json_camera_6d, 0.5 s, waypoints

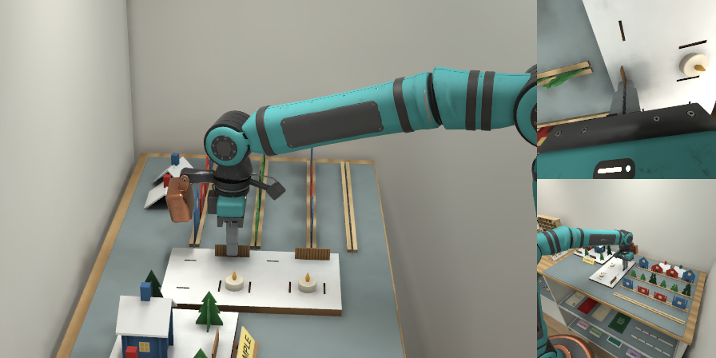R -68 129 1684, -1 90 43, -4 43 -90, 2. Base. Camera 893, 2 -90 -44
{"arm": {"position": [-0.068, 0.129, 1.684], "rotation": [0.999, 0.031, -0.031, -0.042, 0.433, -0.900], "gripper": 0.002}, "base": [0.000, 0.000, 0.000]}

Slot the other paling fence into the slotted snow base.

{"arm": {"position": [-0.068, 0.131, 1.685], "rotation": [0.999, 0.037, -0.029, -0.042, 0.437, -0.899], "gripper": 0.014}, "base": [0.000, 0.000, 0.000]}
